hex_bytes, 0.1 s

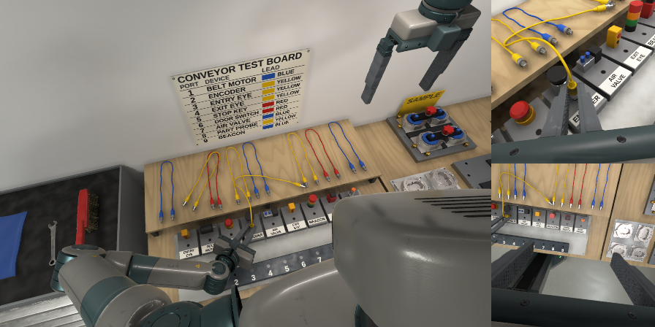R 305 413 447, 0 100 0, 97 0 23, 128. L -42 933 323, 36 57 74, 90 0 -44, 13. Base. Camera 1861, -5 84 54, 100 6 0

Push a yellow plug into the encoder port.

8008008008008008000007E47FF80E800800800FFF800800800
